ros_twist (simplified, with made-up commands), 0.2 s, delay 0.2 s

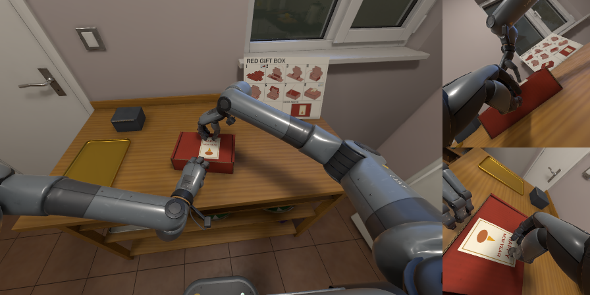R 622 6 940, -1 -2 -100, 33 94 -2, 16, tips 17 31 123, 25 63 125, 6 63 125, -14 63 121. L 480 31 911, 70 -23 -67, -64 21 -74, 4, tips 17 -39 121, 25 -59 123, 6 -60 123, -14 -63 121. Base. Head -4 47. Camera 127 -5 1404, 68 -5 -73, -7 -100 0

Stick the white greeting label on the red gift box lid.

right_twist: {linear: {x: 0.000, y: 0.000, z: 0.000}, angular: {x: 0.00, y: 0.00, z: 0.00}}
right_gripper: {position: 0.018}
right_thumb: {thumb_x: 0.000, thumb_y: 0.000, thumb_z: 0.000}
right_index: {index_x: 0.000, index_y: 0.000, index_z: 0.000}
right_middle: {middle_x: 0.000, middle_y: 0.000, middle_z: 0.000}
right_ring: {ring_x: 0.000, ring_y: 0.000, ring_z: 0.000}
left_twist: {linear: {x: 0.009, y: -0.001, z: -0.007}, angular: {x: 0.00, y: 0.01, z: 0.01}}
left_gripper: {position: 0.014}
left_thumb: {thumb_x: 0.000, thumb_y: 0.000, thumb_z: 0.000}
left_index: {index_x: 0.000, index_y: 0.000, index_z: 0.000}
left_middle: {middle_x: 0.000, middle_y: 0.000, middle_z: 0.000}
left_ring: {ring_x: 0.000, ring_y: 0.000, ring_z: 0.000}
cmd_vel: {linear: {x: 0.000, y: 0.000}, angular: {z: 0.00}}
head: {pan: 0.00, tilt: 0.00}
